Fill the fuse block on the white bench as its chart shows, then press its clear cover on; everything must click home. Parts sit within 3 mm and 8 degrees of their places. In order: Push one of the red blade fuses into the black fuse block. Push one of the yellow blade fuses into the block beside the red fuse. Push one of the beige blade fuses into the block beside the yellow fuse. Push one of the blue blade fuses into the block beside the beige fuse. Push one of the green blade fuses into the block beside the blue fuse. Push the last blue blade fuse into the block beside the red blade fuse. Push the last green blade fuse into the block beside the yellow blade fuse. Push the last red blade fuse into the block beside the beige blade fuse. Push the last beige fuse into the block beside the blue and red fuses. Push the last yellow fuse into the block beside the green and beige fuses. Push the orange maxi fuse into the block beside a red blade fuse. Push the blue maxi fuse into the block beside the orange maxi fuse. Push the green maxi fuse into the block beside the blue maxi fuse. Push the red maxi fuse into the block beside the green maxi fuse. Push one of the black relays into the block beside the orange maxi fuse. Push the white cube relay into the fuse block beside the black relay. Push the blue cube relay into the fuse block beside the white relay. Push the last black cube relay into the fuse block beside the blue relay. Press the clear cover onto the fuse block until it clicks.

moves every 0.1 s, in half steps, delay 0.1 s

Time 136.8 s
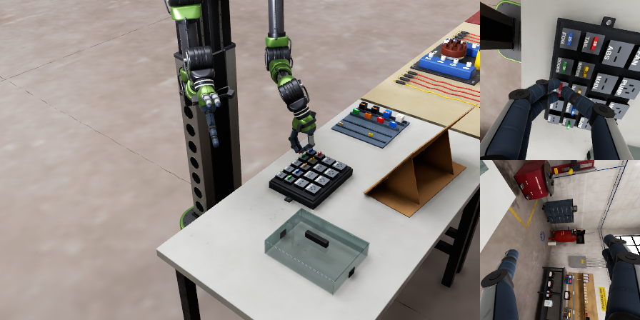C536 R472679541522517404504401483126t500425646i512574647m488574647e446711653 L542762624493599507578510439000t500509644i512492647m488492647e526709717

L495522497
L500512502
L501506504498500500500
hold
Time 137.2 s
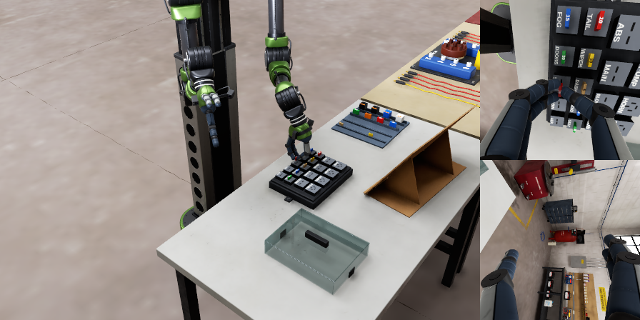C536 R472679541523517404504401483126t500425646i512574647m488574647e446711653 L540767621493599507575510434000t500509644i512492647m488492647e526709716

hold
hold
L500502502
L500504502
L501506504
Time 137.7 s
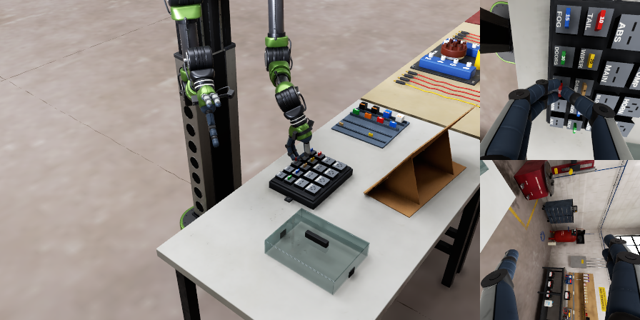C536 R472679541523517404504401483126t500425646i512574647m488574647e446711653 L540767622493600507575510434000t500509644i512492647m488492647e526709716

L499506502
L499508504
L499510504
L501512504
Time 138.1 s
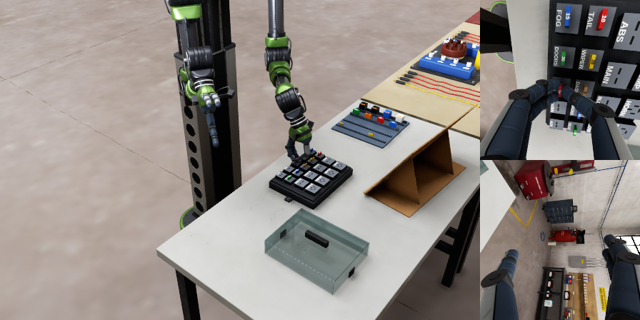C536 R472679541523517404504401483126t500425646i512574647m488574647e446711653 L540769622493600507575510434000t500509644i512492647m488492647e526709716

L501514504
L499516504
L499516506
hold
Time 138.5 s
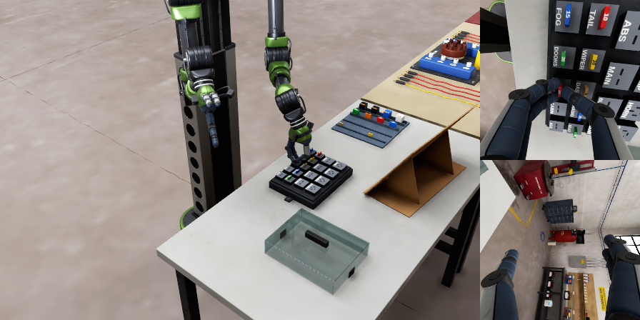C536 R472679541523517404504401483126t500425646i512574647m488574647e446711653 L540770622493600506575510434000t500509644i512492646m488492646e526709716

Lt500490496i500511495
hold
hold
L501508504t500495498i500506498m500506498
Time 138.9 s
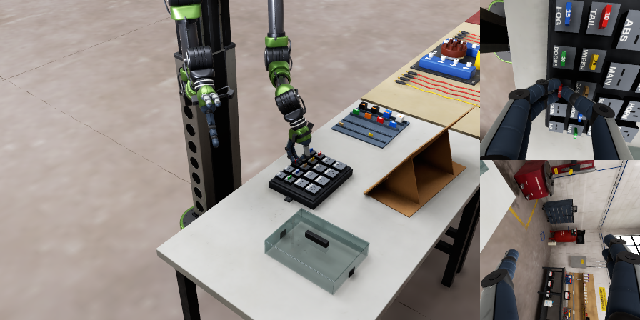C536 R472679541523517404504401483126t500425646i512574647m488574647e446711653 L540770622493600506575510434000t500509644i512492646m488492646e526709716

L501504504t500499500i500500501m500501500
L501502504500500500500t500501500i500499500m500499500
L501500504t500503500i500497500m500497500
L500496502t500504499i500497499m500497499
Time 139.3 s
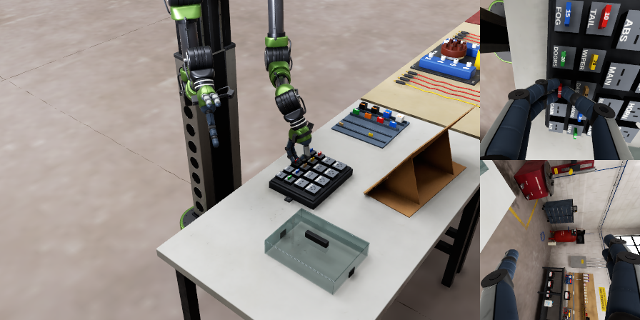C536 R472679541523517404504401483126t500425646i512574647m488574647e446711653 L540770622493600506575510434002t500510645i512491647m488491647e526709716

Lt500503500
L499492502t500501500m500498500
Li500498500m500497500
Lt500501501
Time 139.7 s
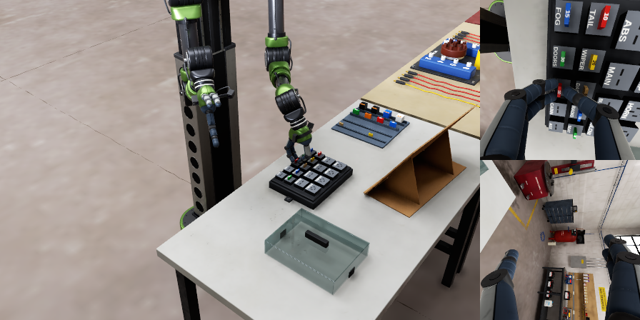C536 R472679541523517404504401483126t500425646i512574647m488574647e446711653 L540770622493600506575510434008t500513644i512488646m488488646e526709716

L500498502i500498500
hold
Lt500501500
Lt500501500
L500496502
L500490502
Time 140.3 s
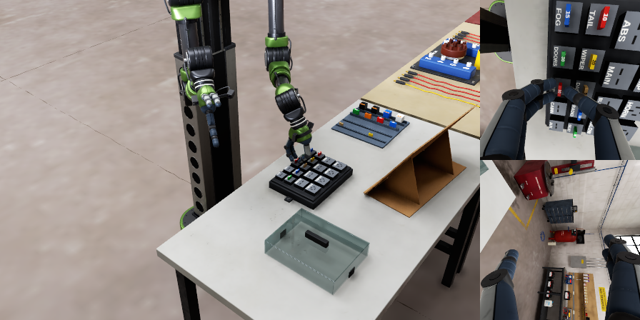C536 R472679541523517404504401483126t500425646i512574647m488574647e446711653 L540769622493600506575510434011t500515645i512486646m488486646e526709716

L500484502502500501500
L499486502
L499490502
hold
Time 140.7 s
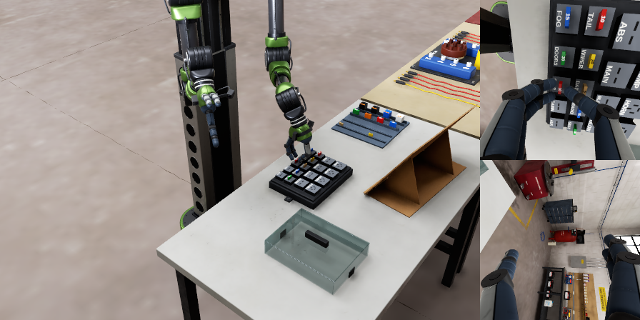C536 R472679541523517404504401483126t500425646i512574647m488574647e446711653 L540767622492599507575511434012t500515645i512486646m488486646e526709716

L501496504
hold
hold
hold
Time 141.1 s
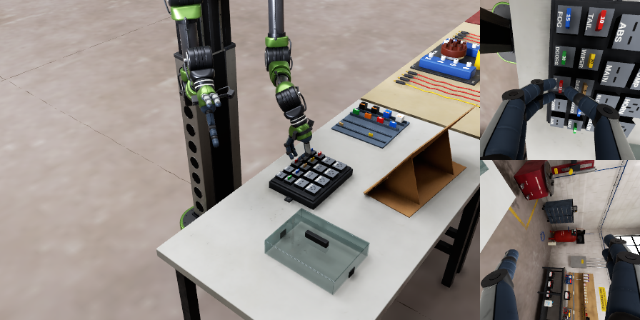C536 R472679541523517404504401483126t500425646i512574647m488574647e446711653 L540767622492599507575511434012t500515645i512486646m488486646e526709716

Lt500493500i500506499m500506499
Lt500492499i500508498m500507498
Lt500492499m500507498
Lt500494499i500507498m500507498
Lt500497499i500505498m500506498
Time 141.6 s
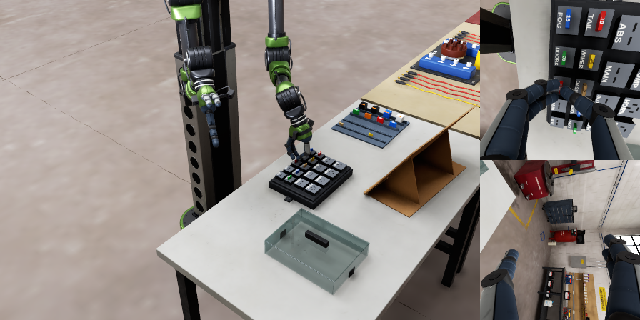C536 R472679541523517404504401483126t500425646i512574647m488574647e446711653 L540767622492599507575511434000t500507644i512493645m488493644e526709716

Lm500504499
Lt500499499
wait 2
L499502502
L499506502
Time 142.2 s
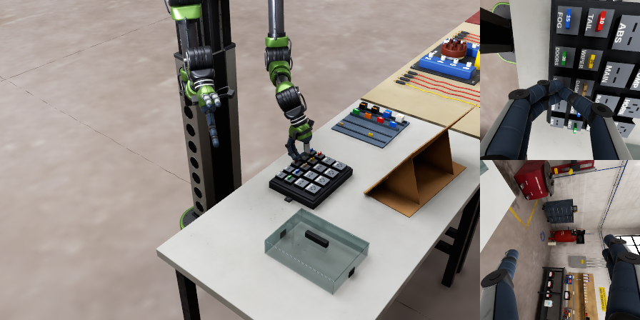C536 R472679541523517404504401483126t500425646i512574647m488574647e446711653 L540767622492599507575511434000t500506644i512496644m488496644e526709716

L499510502
L499510502
L499516504t500497499
L497520507t500497500
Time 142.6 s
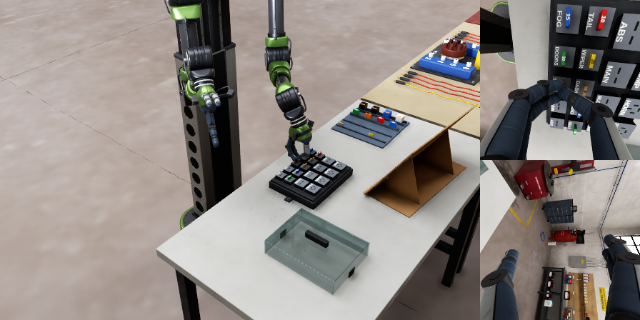C536 R472679541523517404504401483126t500425646i512574647m488574647e446711653 L540768621492599507575510434000t500505643i512495644m488495644e526709716

L497520507500502500500t500496500i500503499
Lt500497501i500505499m500504498
Lm500505498
L497514507m500506497
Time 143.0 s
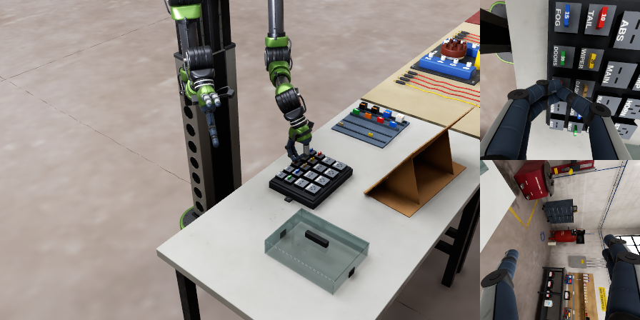C536 R472679541523517404504401483126t500425646i512574647m488574647e446711653 L540769621493600507574510434000t500503644i512494645m488494645e526709716

Lm500508496
Lt500499500i500505498m500505498
L499510504500500500500i500502499m500502499
L499506504t500501500i500499500m500499500
L499500502t500502500i500498500m500498500
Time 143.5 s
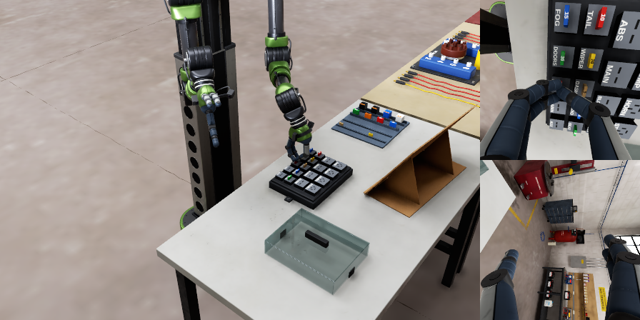C536 R472679541523517404504401483126t500425646i512574647m488574647e446711653 L540769621493600506574510434000t500503644i512494645m488494645e526709716

L501492504t500504500i500496500m500496500
L505468511500494500500t500505500i500495500m500495500
L514446524498488500500t500514501i500491501m500491501
L529444547498474500500t500512502i500493502m500493502
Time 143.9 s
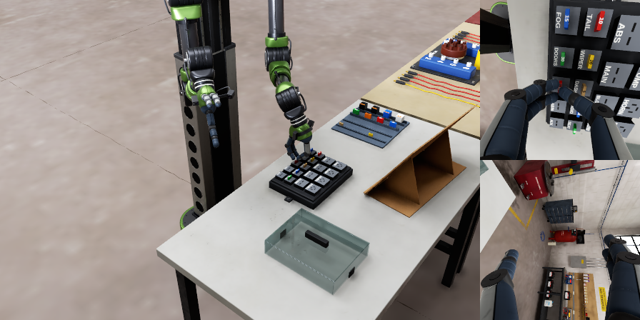C536 R472679541523517404504401483126t500425646i512574647m488574647e446711653 L541765623493600506576510436004t500510644i512488645m488488645e526710717

L544460568500464500500i500494502m500494502
L556480584502456500500
L561490588502454500500
L560496591500452500500t500501500
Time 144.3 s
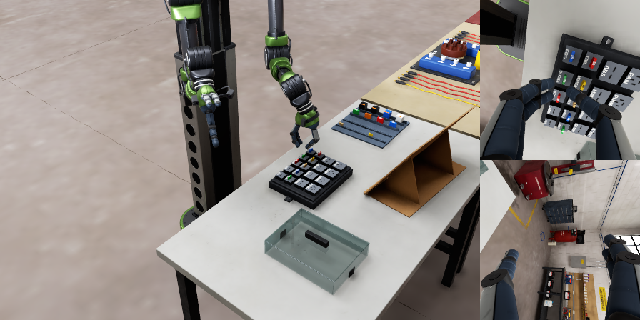C536 R472679541523517404504401483126t500425646i512574647m488574647e446711653 L550759635491600504589510455018t500518645i512483646m488483647e526711726

L560498591500452500500
L560500591500452500500
L560500589502452500500
L560500589502454500500
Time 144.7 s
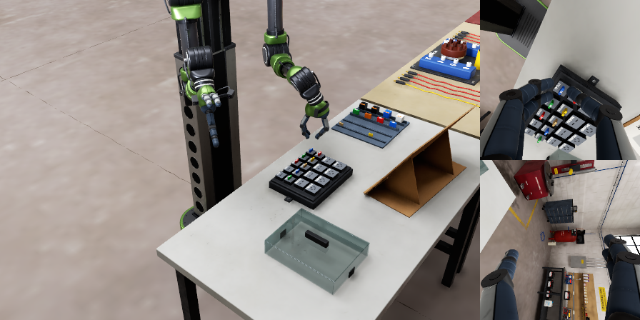C536 R472679541523517404504401483126t500425646i512574647m488574647e446711653 L560759650490599501598510482019t500519645i512483647m488483647e525711736

L560500589502454500500
L560498591502454500500
L560498591502452500500
L560500591502452500500
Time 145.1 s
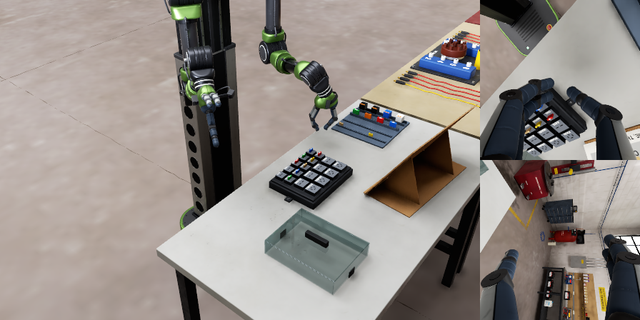C536 R472679541523517404504401483126t500425646i512574647m488574647e446711653 L569759664490599499599510506019t500519645i512483647m488483647e523711741

L560500589500452500500
L560500589500454498500
L560500589501454498500
L560500589502454500500
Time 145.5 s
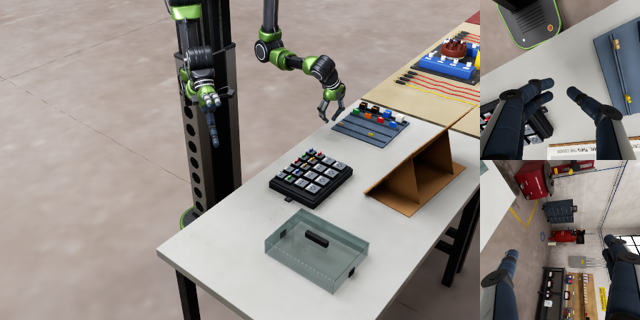C536 R472679541523517404504401483126t500425646i512574647m488574647e446711653 L580759679490599495593511534019t500519645i512483647m488483647e519711745

L558504589502452500500
L560510589502452500500
L557520585502454500500
L550538573502456500500
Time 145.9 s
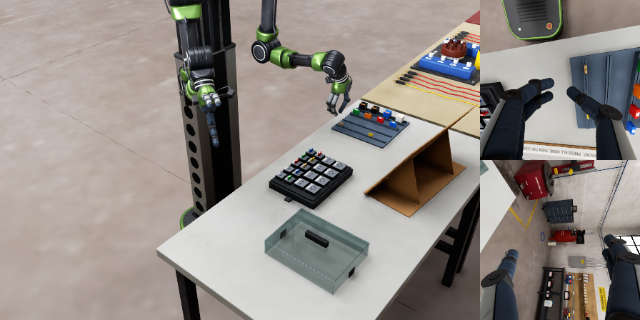C536 R472679541523517404504401483126t500425646i512574647m488574647e446711653 L591761696491599493578511562019t500519645i512483647m488483647e516711744

L538552557501462498500
L523552536501474498500
L508540519
L501524506
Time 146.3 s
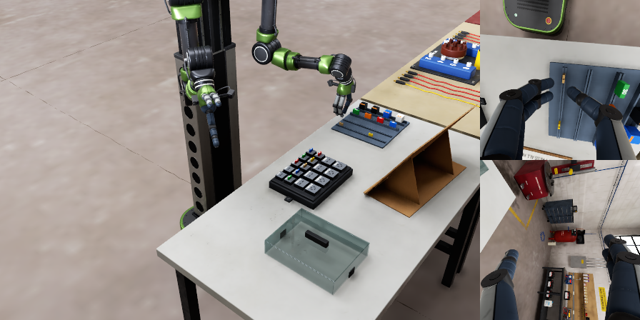C536 R472679541523517404504401483126t500425646i512574647m488574647e446711653 L596769703493599492566510575019t500519645i512483647m488483647e516711742

L498514500
L498506500500500500500
hold
hold
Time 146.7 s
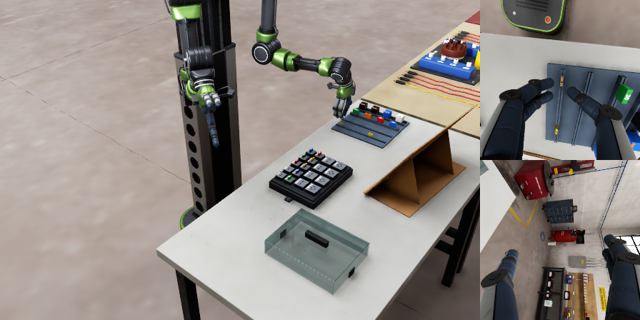C536 R472679541523517404504401483126t500425646i512574647m488574647e446711653 L596771703493599492565510575019t500519645i512483647m488483647e516711742

L500520502500498500500
L500540502t500497499i500503499m500503499
L500550502t500498500i500501500m500501500
L500542502t500497499i500503499m500503499
L500528502t500494498i500505499m500505499
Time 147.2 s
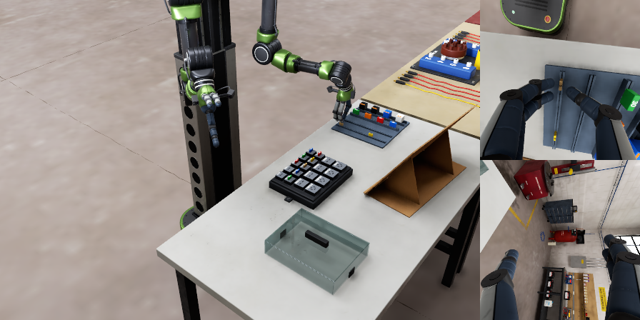C536 R472679541523517404504401483126t500425646i512574647m488574647e446711653 L596777703493599493565510576016t500517645i512484646m488484646e517711742

L500516500t500499500i500501500m500501500
L500508500t500502501i500498501m500499501
L498502500498500500500i500497501m500497501
hold
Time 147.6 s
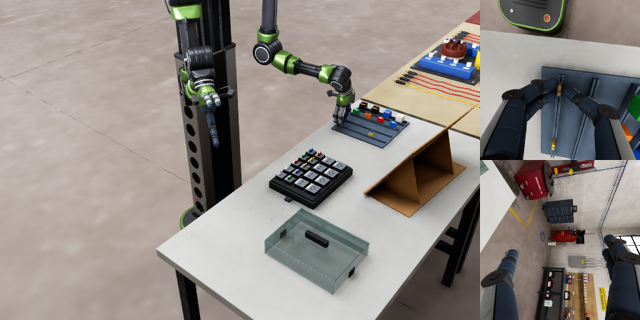C536 R472679541523517404504401483126t500425646i512574647m488574647e446711653 L596780703493599492565510576012t500515645i512486646m488486646e517711741

Lm500499500
hold
L500500502t500496500i500504500m500504500
Li500505500m500505500
Lt500496500i500505500m500505500
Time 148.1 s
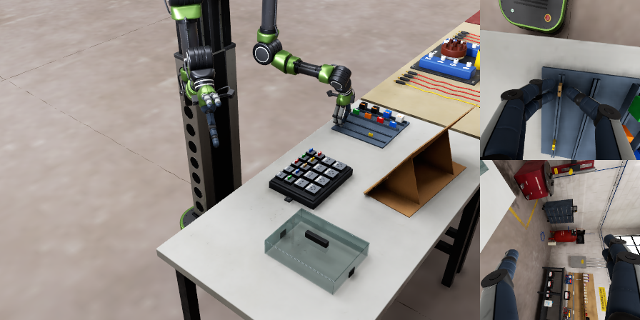C536 R472679541523517404504401483126t500425646i512574647m488574647e446711653 L596780703493599492565511575014t500516645i512485647m488485647e517711741

Lt500496500i500505500m500505500
Lt500496500i500505500m500505500
Lt500496500i500505500m500505500
Lt500501500i500503500m500505500
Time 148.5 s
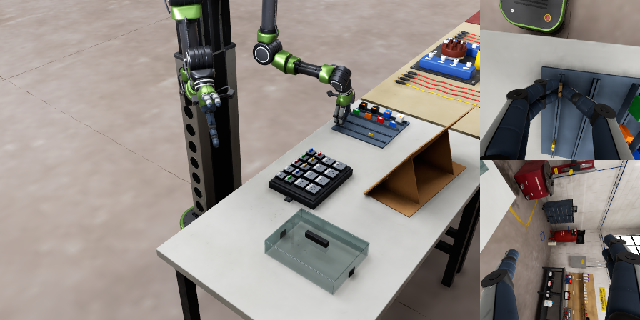C536 R472679541523517404504401483126t500425646i512574647m488574647e446711653 L596780703493599492565511575003t500511645i512491647m488491647e517711741

Lt500496498i500503498m500504498
Lt500491495i500507496m500506496
Lt500486493i500509495m500508495
L499494502t500488494i500508496
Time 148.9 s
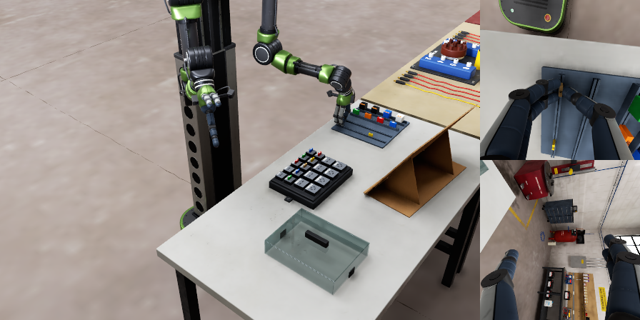C536 R472679541523517404504401483126t500425646i512574647m488574647e446711653 L596780703493599492565511575001t500510645i512492646m488493646e517711741

L499464502500506500500t500489495
L498428499500514500500t500490496i500509496m500509496
L489402486500528500500
L476396469500538500500
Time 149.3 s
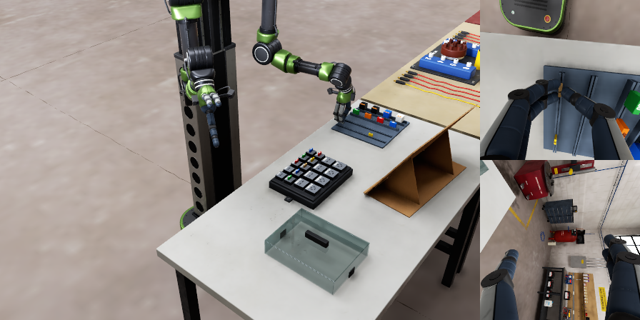C536 R472679541523517404504401483126t500425646i512574647m488574647e446711653 L596773703493599492568511572000t500509644i512492646m488492646e516711742

L456416444500544500500
L443440421500546500500
L431468405500548500500
L425484398500548500500
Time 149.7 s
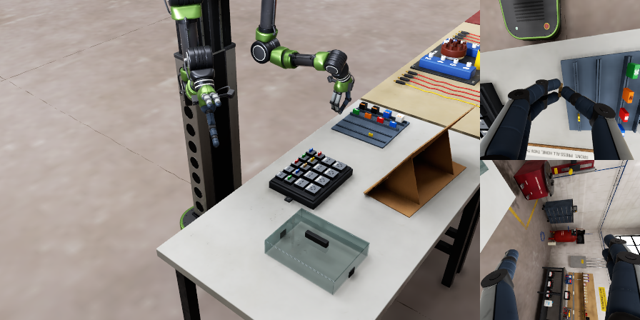C536 R472679541522517404504401483126t500425646i512574647m488574647e446711653 L589759693492599495584510553000t500509644i512492646m488492646e516711745

L425494396500548500500
L425498396499548502500
L425500396499546502500
L425500396499546502500
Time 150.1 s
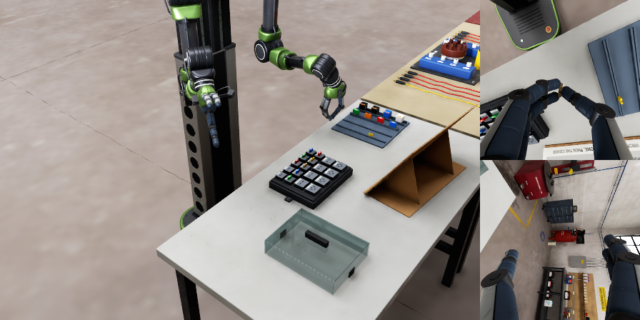C536 R472679541522517404504401483126t500425646i512574647m488574647e446711653 L576758675491600498596510527000t500509644i512492646m488492646e521711744

L425500396498548500500
L423500397498548500500
L423502397499548502500
L422500395499546502500
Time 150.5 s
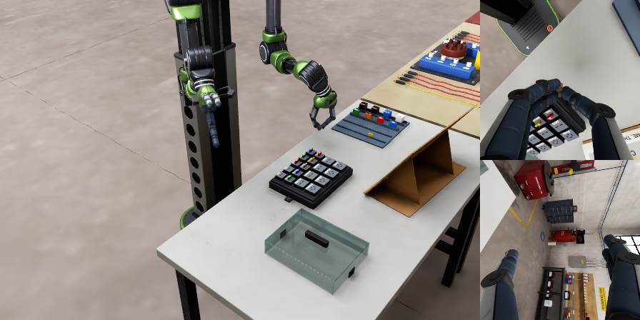C536 R472679541522517404504401483126t500425646i512574647m488574647e446711653 L564758657491600501600509499000t500509644i512492646m488492646e525711737

L425500396499546502500
L425500396498548500500
L425500396498548500500
L425500396498548500500
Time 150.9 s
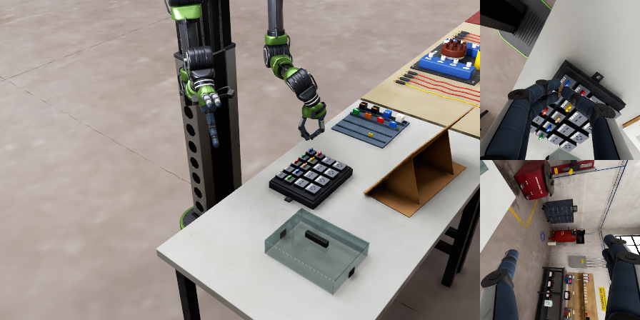C536 R472679541522517404504401483126t500425646i512574647m488574647e446711653 L551758639491599504595510471000t500509644i512492646m488492646e526711725

L425502396499546502500
L426508400499546502500
L434524411498542500500
L445538429498538500500
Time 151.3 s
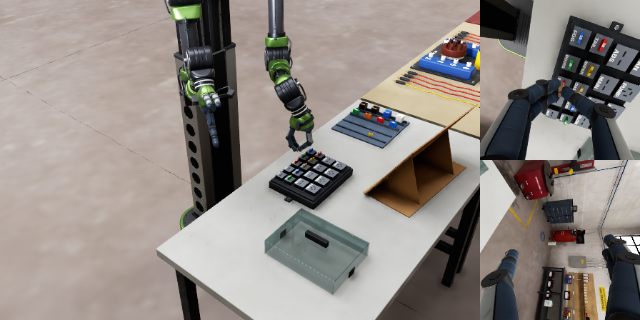C536 R472679541522517404504401483126t500425646i512574647m488574647e446711653 L538759621492599507583511446000t500509644i512492646m488492646e525708711

L465540457498526500500
L483534481
L497522497
L501514504
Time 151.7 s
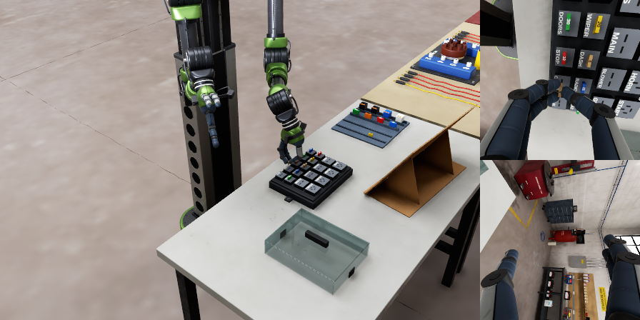C536 R472679541523517404504401483126t500425646i512574647m488574647e446711653 L532766613493599508574511434000t500509644i512492646m488492646e524707707

hold
hold
L500500502
hold
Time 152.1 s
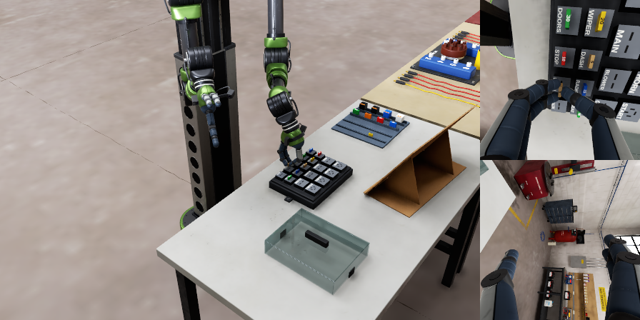C536 R472679541523517404504401483126t500425646i512574647m488574647e446711653 L532767613492599507575510434000t500509644i512492646m488492646e524707707

hold
L500502502498496499500
L499506502498494499500
L499508502
L499506502
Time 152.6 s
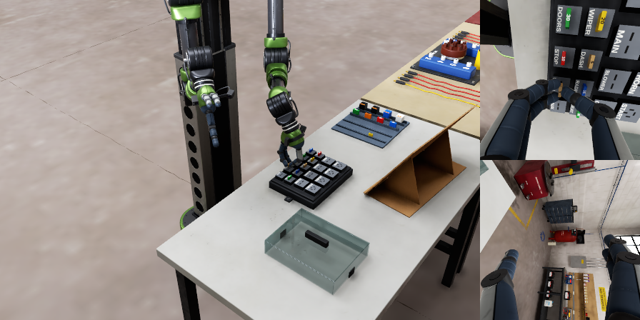C536 R472679541523517404504401483126t500425646i512574647m488574647e446711653 L532768613493600506576509436000t500509644i512492646m488492646e524707707

L499506502
L499510502
L499512504
L499516504
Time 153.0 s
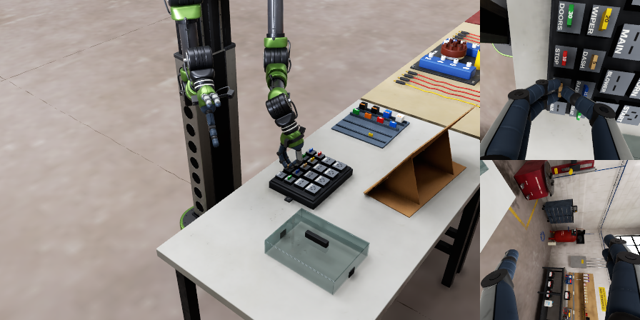C536 R472679541523517404504401483126t500425646i512574647m488574647e446711653 L532769613493600506576509436000t500509644i512492646m488492646e524707707

L499516506
L499516506
L501514506500500500500
hold
